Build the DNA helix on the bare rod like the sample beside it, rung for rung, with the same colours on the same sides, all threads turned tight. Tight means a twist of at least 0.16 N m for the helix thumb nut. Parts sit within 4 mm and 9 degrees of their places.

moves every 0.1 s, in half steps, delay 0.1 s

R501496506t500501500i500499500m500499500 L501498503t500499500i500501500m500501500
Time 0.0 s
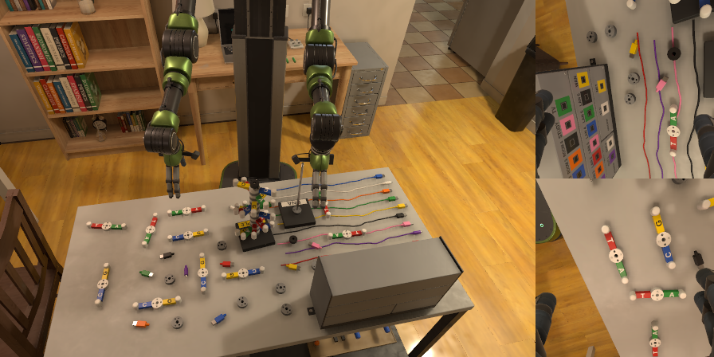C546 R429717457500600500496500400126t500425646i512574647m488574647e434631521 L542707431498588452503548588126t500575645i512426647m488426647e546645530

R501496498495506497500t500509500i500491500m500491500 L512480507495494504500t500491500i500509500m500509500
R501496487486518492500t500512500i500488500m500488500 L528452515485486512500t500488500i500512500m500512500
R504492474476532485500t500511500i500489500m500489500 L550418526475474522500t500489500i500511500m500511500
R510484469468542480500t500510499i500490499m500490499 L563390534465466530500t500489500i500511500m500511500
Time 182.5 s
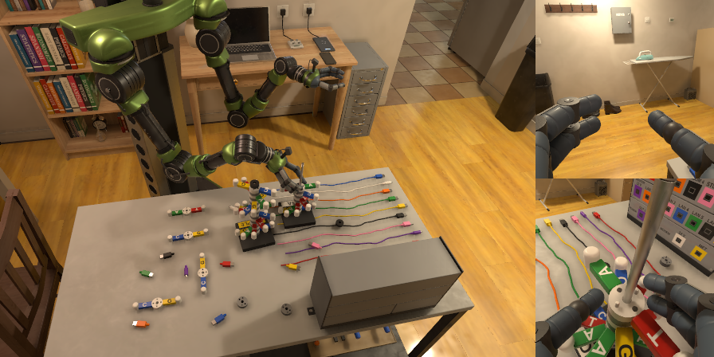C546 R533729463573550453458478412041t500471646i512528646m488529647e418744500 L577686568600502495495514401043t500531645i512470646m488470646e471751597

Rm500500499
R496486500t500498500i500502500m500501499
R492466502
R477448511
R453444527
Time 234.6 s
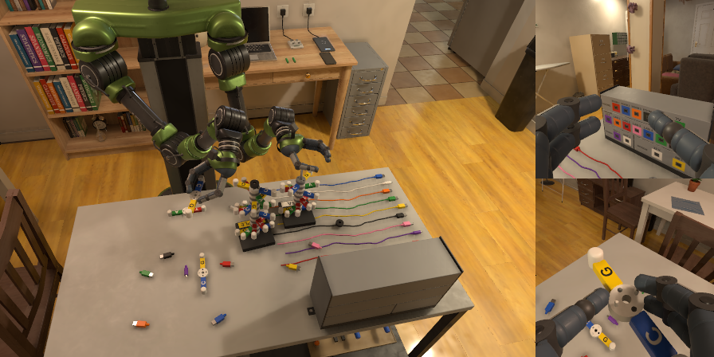C546 R454689415437550441425479562026t500477646i512517646m488524647e423716493 L544686446573502432432514428043t500531645i512470646m488470646e483751537

Rt500501499i500501500 B492521500
B489529500
Rt500503500i500499500m500495499 B485537500
Ri500499500 B483545499
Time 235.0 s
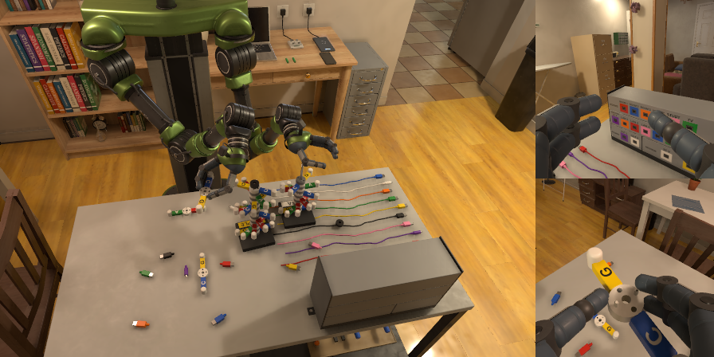C546 R464689421437550441425479562027t500477645i512518646m488523647e433716500 L554686452573502432432514428043t500531645i512470646m488470646e493751543

Rt500505499i500498500m500495499 B480551499
Rt500504499i500499500 B478556499
Rt500503499m500496499 B476560500
B476563500
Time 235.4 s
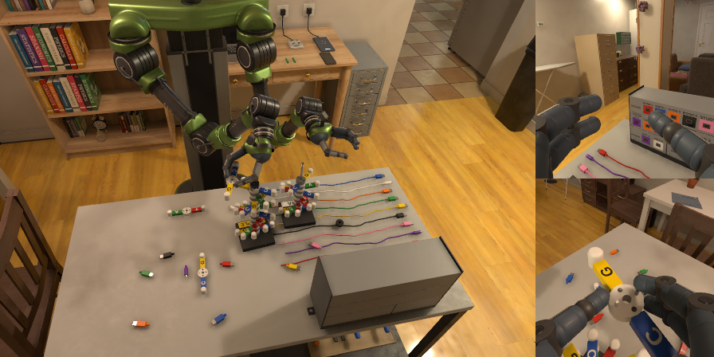C546 R484689435437550441425479562025t500478645i512517646m488523647e453716513 L575686465573502432432514428043t500531645i512470646m488470646e513751556

B475565500
Rt500502499i500501500 B474567499
Rm500496499 B474567499
Rt500501500i500502500m500497499 B475565500
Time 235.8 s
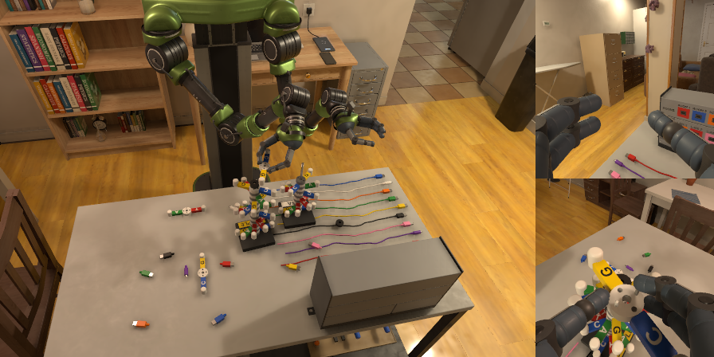C546 R509689450437550441425479562026t500477645i512517646m488523647e478716529 L599686481573502432432514428043t500531645i512470646m488470646e538751572

B476562500
Rt500503500i500499500m500495499 B477559500
Rt500504499i500499500 B479554499
Rm500496499 B481549500
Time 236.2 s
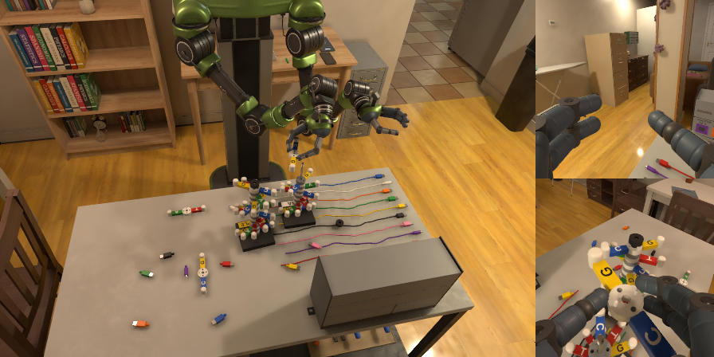C546 R531689465437550441425479563026t500477646i512517646m488523647e500716543 L622686495573502432432514428043t500531645i512470646m488470646e560751586

B483542500
Rt500502499 B486535500
Ri500501500m500497499 B490526499
Rt500501500 B493518500
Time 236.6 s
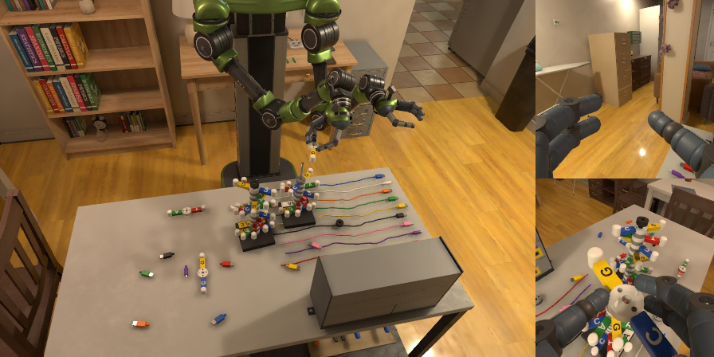C546 R545689474437550441425479563026t500477645i512517646m488523647e514716551 L636686504573502431432514428043t500531645i512470646m488470646e574751595

Rt500502500m500496499 B496509500
Rt500503499i500499500m500495499
hold
hold
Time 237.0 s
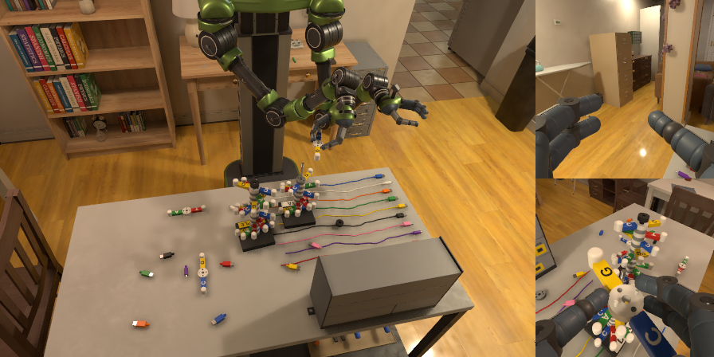C546 R547689474437550441425479563026t500477645i512517646m488523647e516716553 L637686505573502431432514428043t500531645i512470646m488470646e576751596

hold
hold
hold
hold
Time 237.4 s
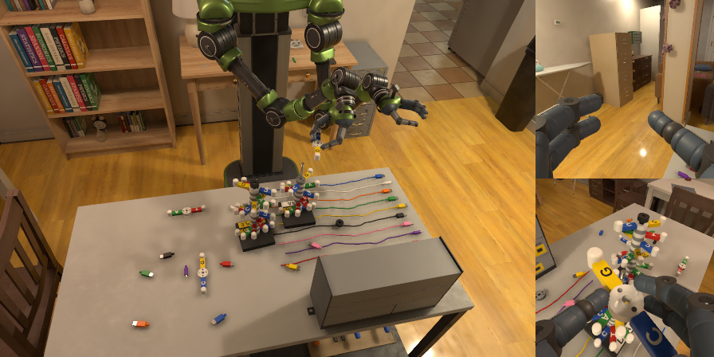C546 R547689475437550441425479563026t500477645i512517646m488523647e516716553 L637686505573502432432514428043t500531645i512470646m488470646e576751596

hold
hold
hold
hold
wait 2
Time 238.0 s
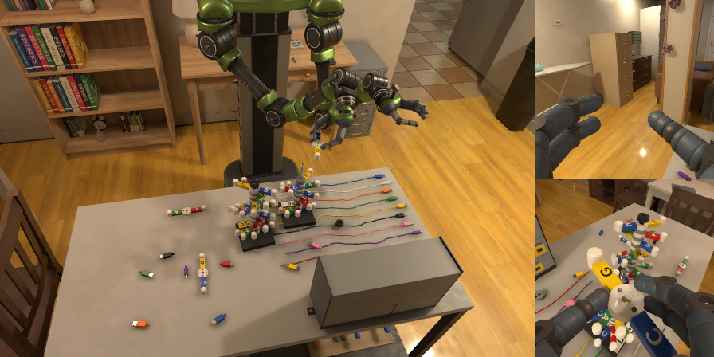C546 R547689475437550441425479563026t500477645i512517646m488523647e516716553 L637686505573502432432514428043t500531645i512470646m488470646e576751596

R475508480500494500500
R452518459500490500500
R435528441500486500500
R434528443500484500500
R449522457498484499500
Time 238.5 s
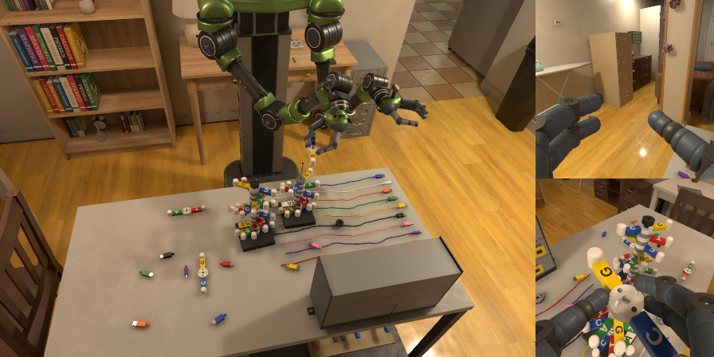C546 R540693467440550438421479558026t500477645i512517646m488523647e508721550 L637686505573502431432514428043t500531645i512470646m488470646e576751596

R466512475498486499500
R484510488498490499500
R493510496
R496510500
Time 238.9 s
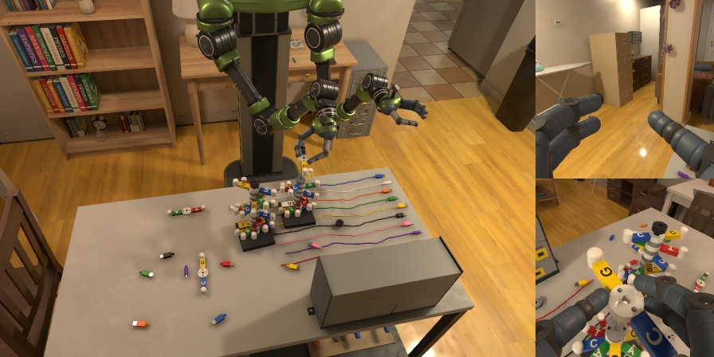C546 R534695462446550433417479552026t500478645i512517646m488523647e504725549 L637686505573502432432514428043t500531645i512470646m488470646e576751596

R497508501500500500500
R496508502
R498508503
R498508503
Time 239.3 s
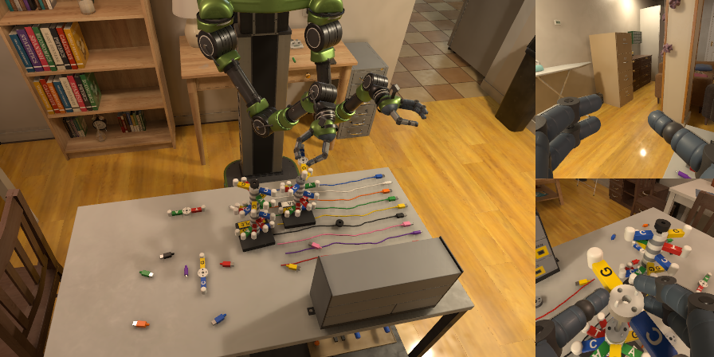C546 R534697462446550433417479552026t500478645i512517646m488523647e503726550 L637686505573502432432514428043t500531645i512470646m488470646e576751596

R499506502
hold
hold
hold
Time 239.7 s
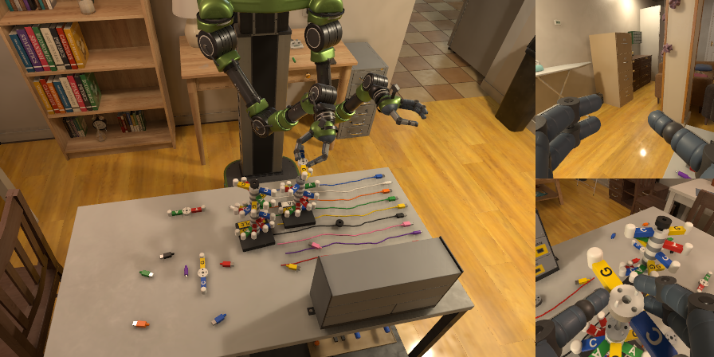C546 R534699462446550433417479552026t500478645i512517646m488523647e503726550 L637686505573502432432514428043t500531645i512470646m488470646e576751596

R496518502
R496540502
R496564502
R497572501
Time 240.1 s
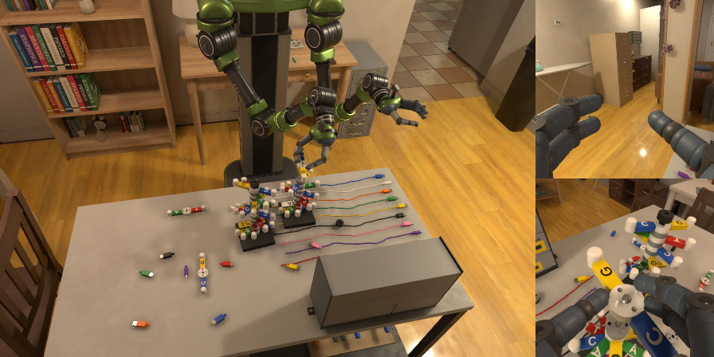C546 R534704462446550433417479552026t500478645i512517646m488523647e501729552 L637686505573502432432514428043t500531645i512470646m488470646e576751596

R497564501
R497546501
R499526502
R498520503
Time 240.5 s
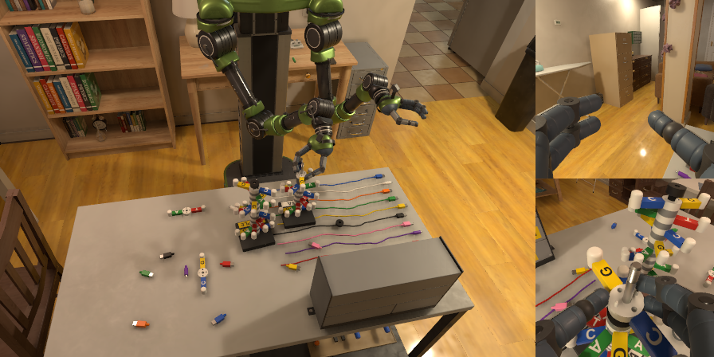C546 R534714462445550433417479552026t500477645i512517646m488523647e497733555 L637686505573502432432514428043t500531645i512470646m488470646e576751596

R498516503
R497514501
R497510501
hold
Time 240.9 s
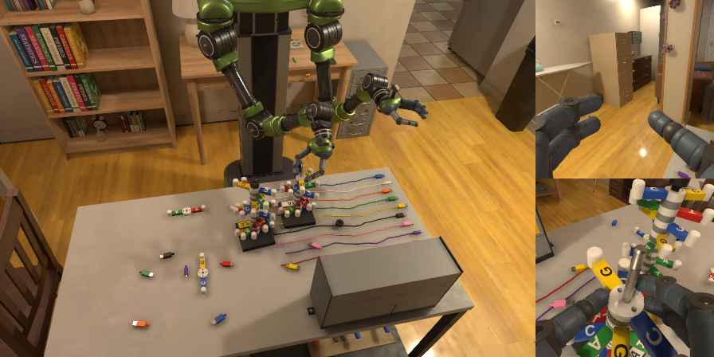C546 R534716462446550433417479552026t500477645i512517646m488523647e496734555 L637686505573502432432514428043t500531645i512470646m488470646e576751596

hold
hold
R499500502500504500500
R499500502500508500500
R499498502500512500500
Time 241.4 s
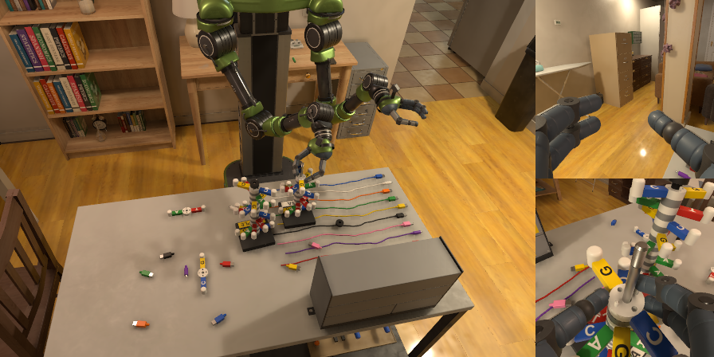C546 R534717462444550434418479553026t500478645i512517646m488523647e497734555 L637686505573502432432514428043t500531645i512470646m488470646e576751596

R497498501500514500500
R497498501500514500500t500502500
R498500499500514500500
hold
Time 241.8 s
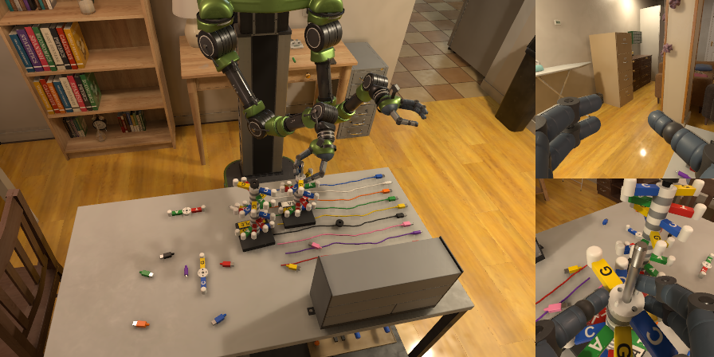C546 R534717462439550439423479560026t500477645i512517646m488523647e499731554 L637686505573502432432514428043t500531645i512470646m488470646e576751596

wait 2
Rm500497499
Rt500501500m500499500
Rt500499500i500501500m500501500
Rt500498500i500503500m500502500
Rt500496500i500504500m500503500
Rt500495500i500505500m500504500
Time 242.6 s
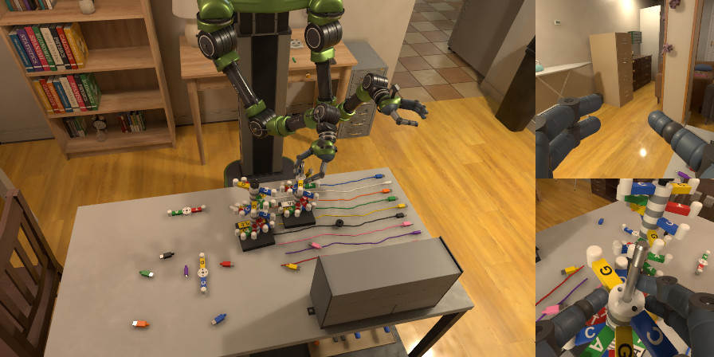C546 R534717462438550440424479561030t500475646i512519646m488525647e500731554 L637686505573502432432514428043t500531645i512470646m488470646e576751596

Rt500495500i500509501
hold
hold
Ri500503500
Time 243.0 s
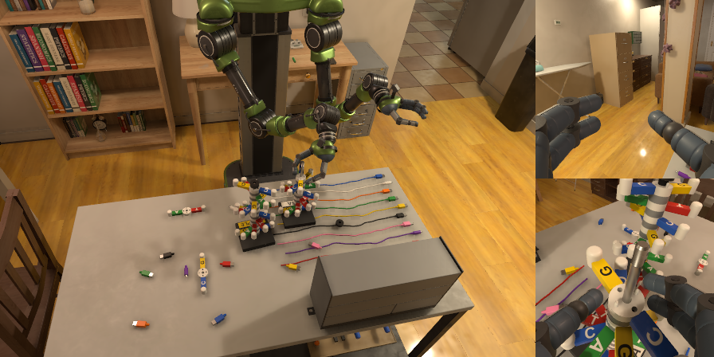C546 R534717462438550440424479561040t500470646i512527647m488529647e500731554 L637686505573502432432514428043t500531645i512470646m488470646e576751596

R498494503t500498500i500503500m500501500
R501476506
R507454511t500499500
R526444530
R539444555500498500500
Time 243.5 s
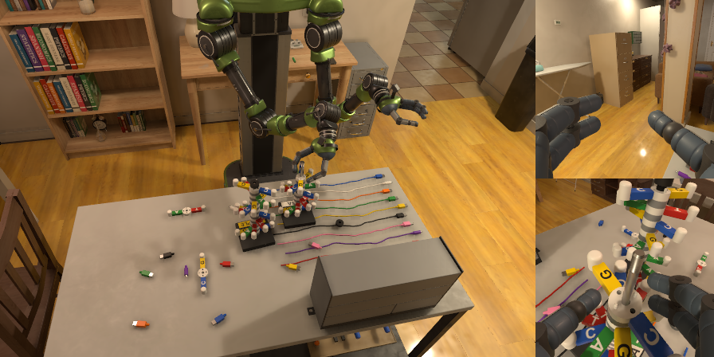C546 R535712463438550440424479561043t500469646i512530647m488529647e502729553 L637686505573502432432514428043t500531645i512470646m488470646e576751596

R525454586500490500500
R489464606500482500500
R441484612500476500500
R405504606500474500500
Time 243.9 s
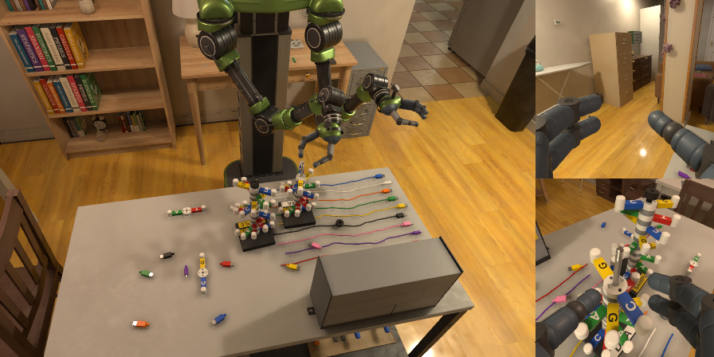C546 R538705477442550435420479556044t500469646i512530647m488529647e502733561 L638686505573502432432514428043t500531645i512470646m488470646e576751596

R382534585500472500500
R375560562500470500500
R381586530502472501500
R391604501502474501500
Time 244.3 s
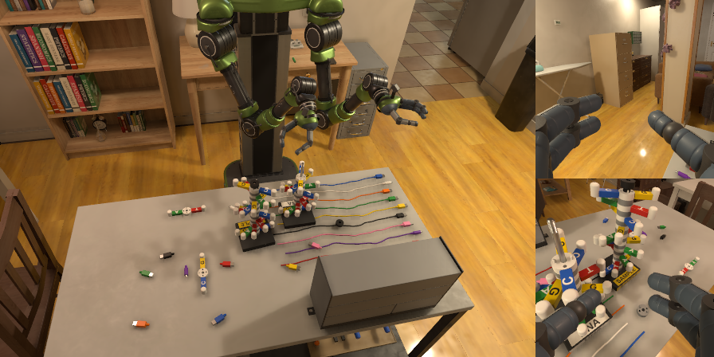C546 R520711491455550426411479540044t500469646i512530647m488529647e481747573 L637686505573502431432514428043t500531645i512470646m488470646e576751596

R407618476502478501500
R420626463500482500500
R430630457500484500500
R438628460500486500500
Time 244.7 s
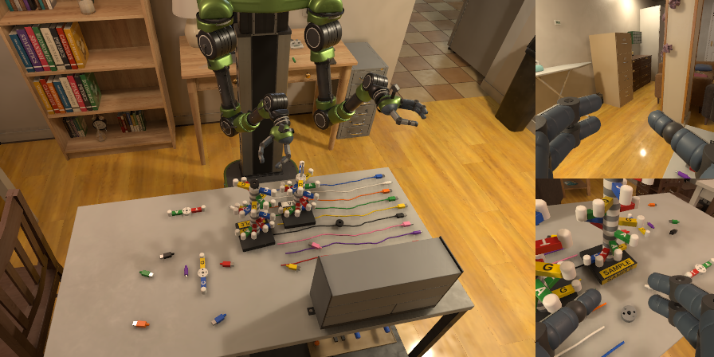C546 R504732486465550421406479528044t500469646i512530647m488529647e459754586 L637686505573502431432514428043t500531645i512470646m488470646e576751596

R452616468500488500500
R468596480498490499500
R482562491
hold
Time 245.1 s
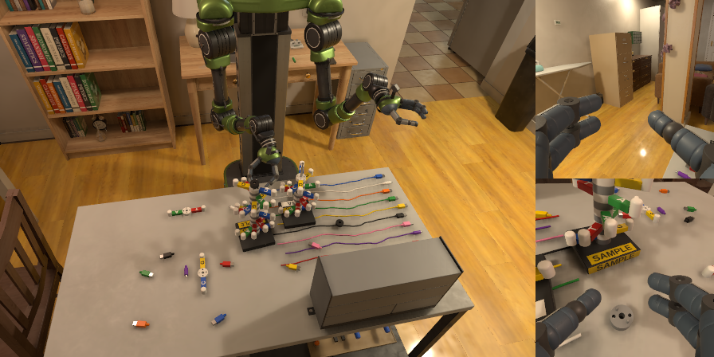C546 R496751481471550419405479521044t500469646i512530647m488529647e451754596 L637686505573502431432514428043t500531645i512470646m488470646e576751596

hold
hold
hold
R496524495
R495548490
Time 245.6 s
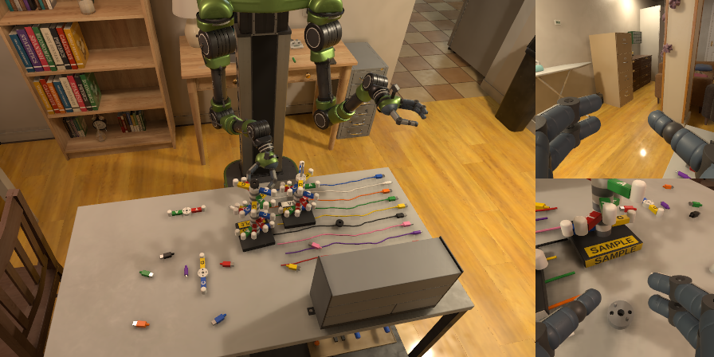C546 R496753481471550418404479521044t500469646i512530647m488529647e450754596 L637686505573502432432514428043t500531645i512470646m488470646e576751596

R494562491
R496556495
R498544499
R497532501t500504500i500496500m500495500
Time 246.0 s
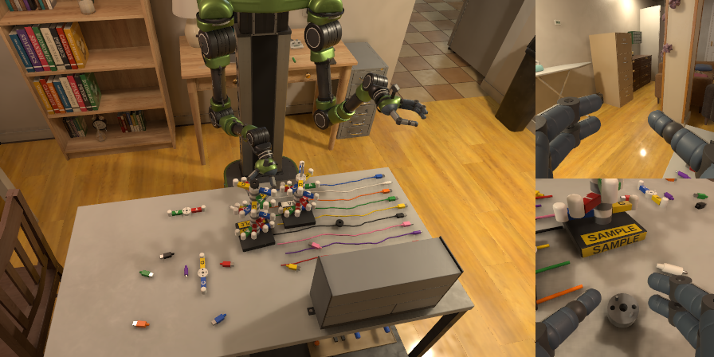C546 R495763479471550418405479521044t500469646i512530647m488529647e449754598 L637686505573502432432514428043t500531645i512470646m488470646e576751596

R499518502t500505500i500495500m500494500
Rt500505500i500495500
R499504502502500501500t500505500i500495500m500495500
Rt500501500i500499500m500499500
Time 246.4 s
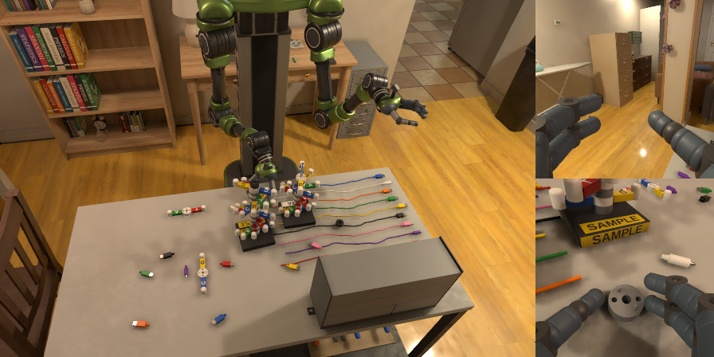C546 R496766479471549418404479521034t500473646i512525647m488524647e449754599 L637686505573502432432514428043t500531645i512470646m488470646e576751596

Rt500509497i500494498m500493498
Rt500519493i500486495m500485495
R496502502t500526489i500480493m500479492
R496498502t500521491i500485495
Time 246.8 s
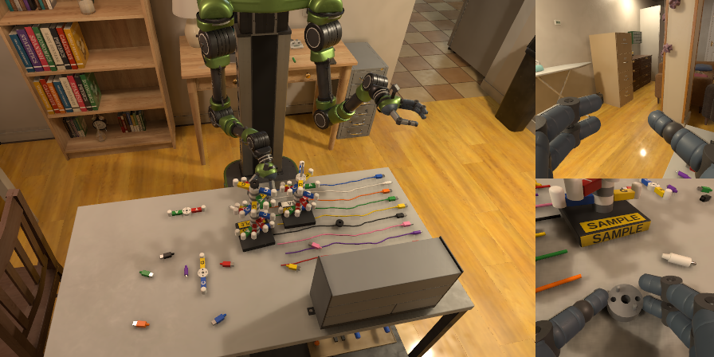C546 R495766479471550418405479521023t500479644i512516644m488523647e449754599 L637686505573502432432514428043t500531645i512470646m488470646e576751596

R499486502t500516494i500493498m500479493
R499470502t500509498i500502502m500480495
R502440501t500502501i500509504m500485496
R504414505t500497502i500513505m500490498
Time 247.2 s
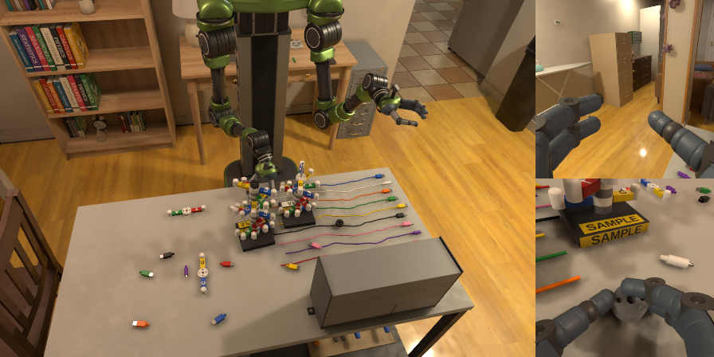C546 R495764479471550418405478521017t500482643i512507642m488526647e449754598 L637686505573502432432514428043t500531645i512470646m488470646e576751596

R518386513500498500500t500497501i500511503m500492498
R533368523i500508502
R547360531500496500500i500504501
R554358535t500502500
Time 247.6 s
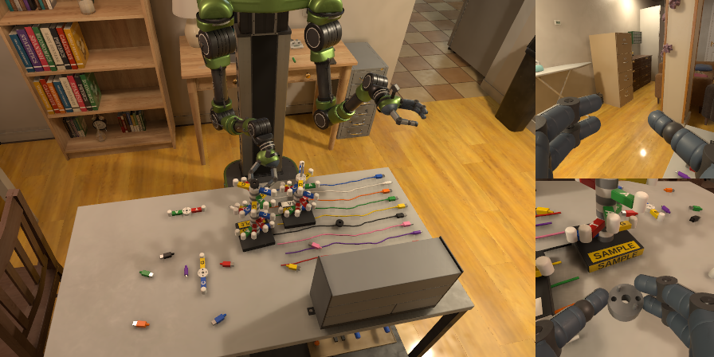C546 R499744481472550418404478520027t500476645i512519646m488522647e455754590 L637686505573502432432514428043t500531645i512470646m488470646e576751596

R559360534t500506499i500498500m500493498
R564362530500498500500t500509498i500496499m500491498
R569362521t500507498i500497499m500492498
R574366510500498500500t500503499i500501500m500494499
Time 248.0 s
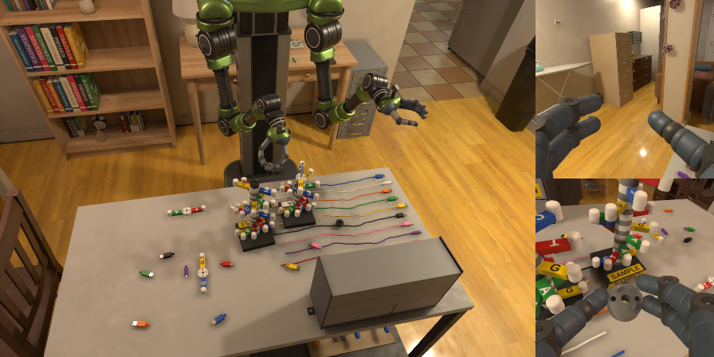C546 R510720487473550418404478518025t500478645i512517645m488523647e470751576 L637686505573502432432514428043t500531645i512470646m488470646e576751596

R582376489t500501500m500495499
R586390466500498500500i500503501
R582418450m500494498
R568446446
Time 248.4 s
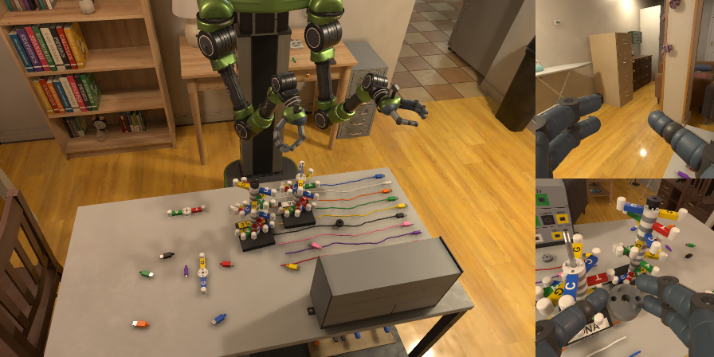C546 R524699484474550417404478517027t500476646i512519646m488523647e490740561 L637686505573502432432514428043t500531645i512470646m488470646e576751596

R542474462
R516488482
R502496497
hold
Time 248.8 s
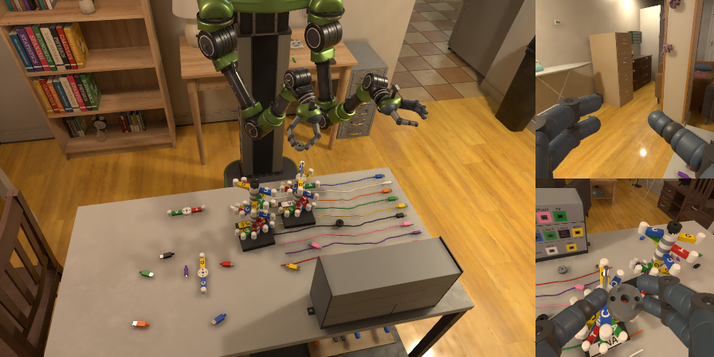C546 R532694478474550418404478517028t500476646i512520646m488522647e495735557 L637686505573502432432514428043t500531645i512470646m488470646e576751596

hold
R501502475498498499500
R504502448498496499500
R506504429500494500500
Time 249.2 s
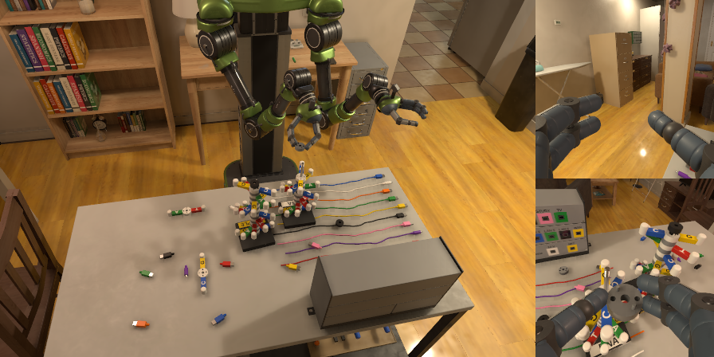C546 R532694476475550417404478517028t500476646i512520646m488522647e494735555 L637686505573502432432514428043t500531645i512470646m488470646e576751596

R506502429500494500500
R505502447500494500500
R502500466498494499500
R499502486
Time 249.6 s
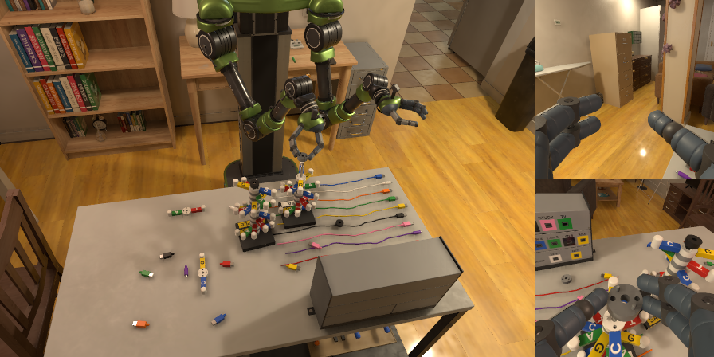C546 R534695464477550416403478513028t500476646i512520646m488522647e494732550 L637686505573502432432514428043t500531645i512470646m488470646e576751596

R499508494
R497510501
R497510501
R496508502
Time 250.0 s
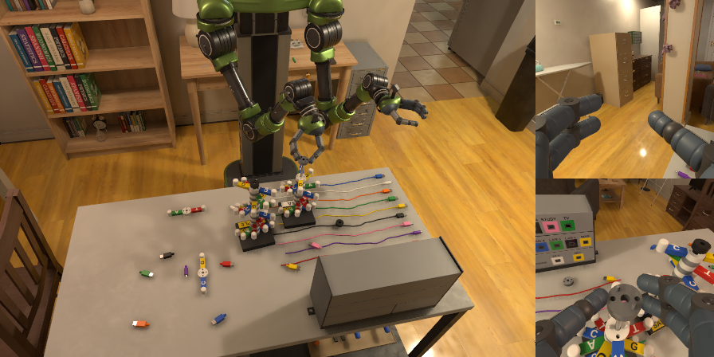C546 R534697462478550416403478512028t500476646i512520646m488522647e493733550 L637686505573502432432514428043t500531645i512470646m488470646e576751596

R498506503
R498506503
R499506502t500503499m500496499
hold
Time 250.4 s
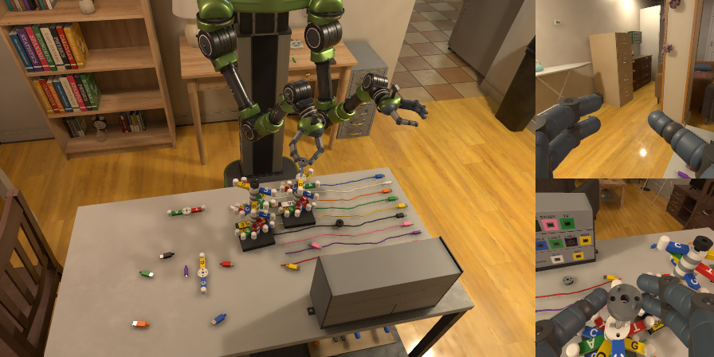C546 R534698463479549416403479512028t500476646i512520646m488522647e492734551 L637686505573502432432514428043t500531645i512470646m488470646e576751596

hold
hold
R496524502
R496548502
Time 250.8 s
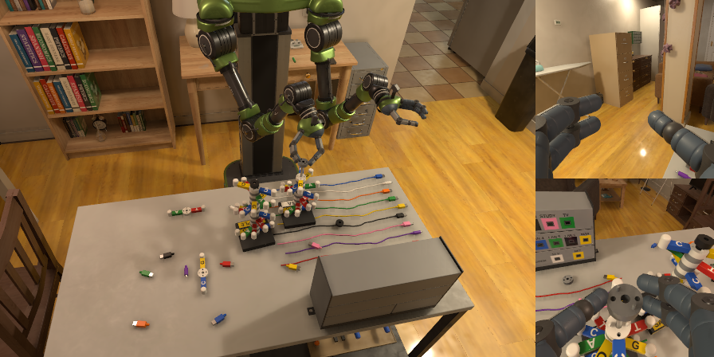C546 R534699462479549416403479512028t500476646i512520646m488522647e492735552 L637686505573502432432514428043t500531645i512470646m488470646e576751596

R496564502
R497560501
R499546502
R499532502
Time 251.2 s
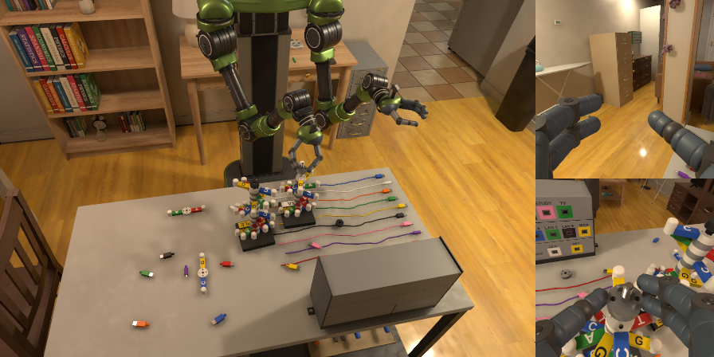C546 R534709462478549416403479512028t500476646i512520646m488522647e487739556 L637686505573502432432514428043t500531645i512470646m488470646e576751596

R499522502
R497518501
R496512502
hold
